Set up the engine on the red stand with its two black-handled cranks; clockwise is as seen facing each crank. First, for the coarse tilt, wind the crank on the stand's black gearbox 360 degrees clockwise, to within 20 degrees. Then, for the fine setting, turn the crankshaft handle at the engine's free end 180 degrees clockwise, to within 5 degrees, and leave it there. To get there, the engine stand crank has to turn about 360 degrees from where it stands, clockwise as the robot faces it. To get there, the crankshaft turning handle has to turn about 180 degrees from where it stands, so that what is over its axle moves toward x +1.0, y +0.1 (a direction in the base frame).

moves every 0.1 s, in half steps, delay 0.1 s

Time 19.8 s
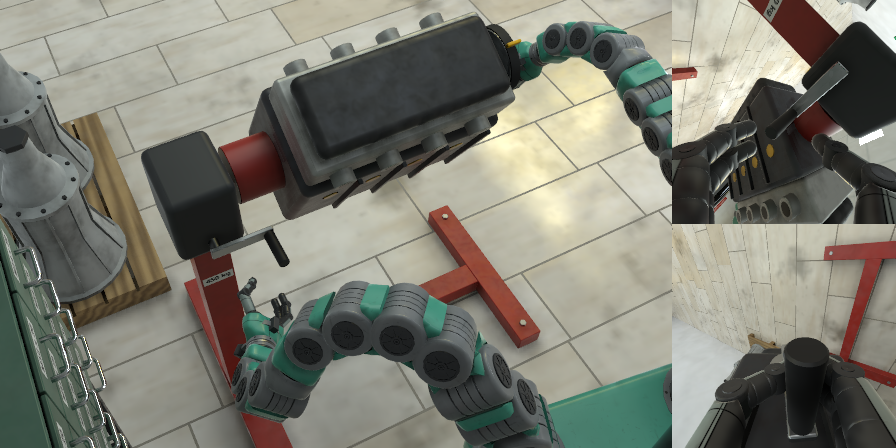C553 R598836618449578537536558427000t500507640i512507645m488511646e659779534 L459848465498526597432429517055t500537645i512465646m488465646e490774400

R492488517498500500500
L500500500
hold
hold
R496498501t500510492m500479490
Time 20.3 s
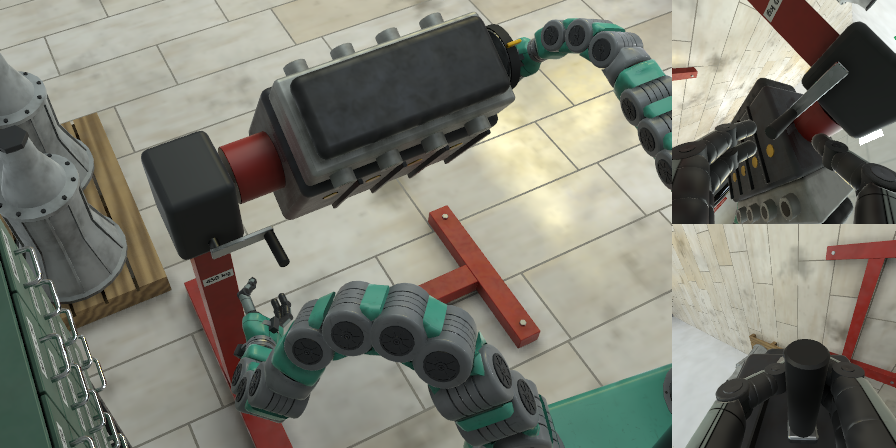C553 R597836619450578537536558427000t500507640i512507645m488511646e658781536 L459848465498526597432429517055t500537645i512465646m488465646e490774400

R499504494t500498498i500493496m500489495
R501510490t500481504i500513501m500509500
R502516488t500463505i500524502m500517501
R511516494t500465506i500524503m500520502
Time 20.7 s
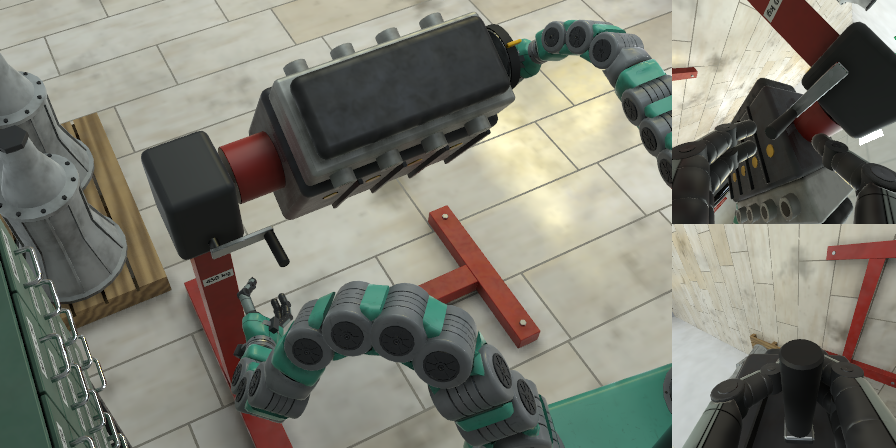C553 R598837618449578537535558427000t500498641i512510644m488511645e659779534 L459848465498526597432429517055t500537645i512465646m488465646e490774400

R525508505500500500500i500517501m500517501 L500500500
R542502514502500502500
R555502521504500501500
R572500525506500503500
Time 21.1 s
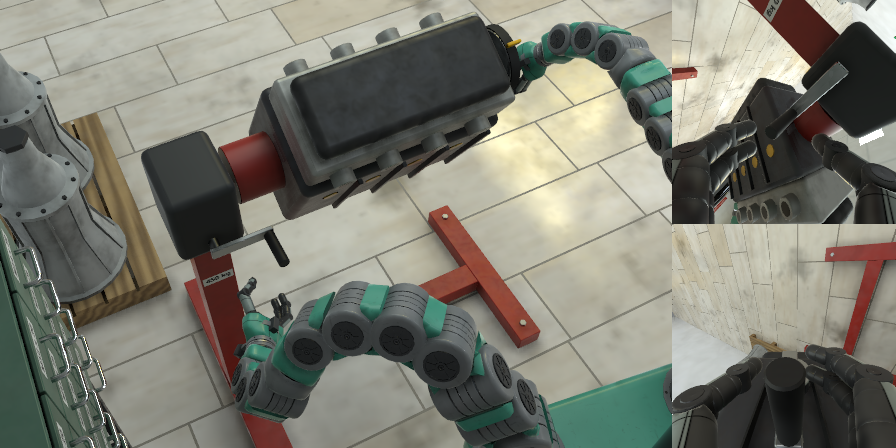C553 R603839619449577537535559427044t500469646i512530646m488530647e662779535 L459848465498526597432429517055t500537645i512465646m488465646e490774400

R584500521509500505500
R593500514511500505500
R594500505511500505500
R576502496508500503500
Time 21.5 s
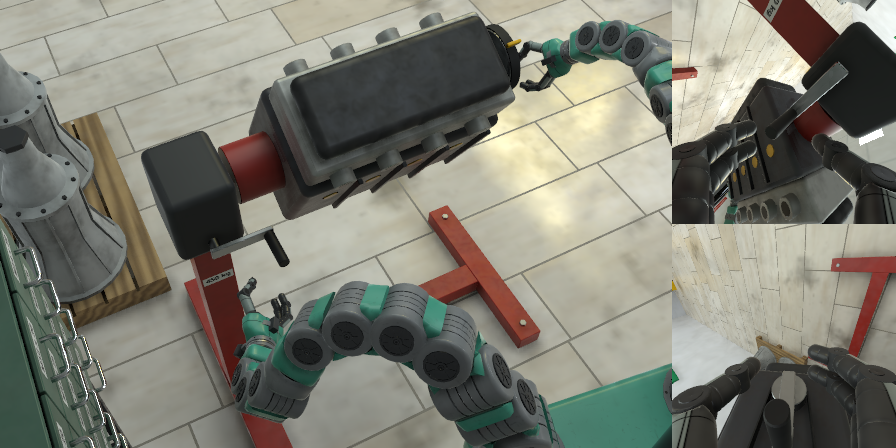C553 R619839624447573542534564431047t500468646i512532646m488532647e674778534 L459848465498526597432429518055t500537645i512465646m488465646e490774400

R555502490506500503500
R527498494
hold
hold
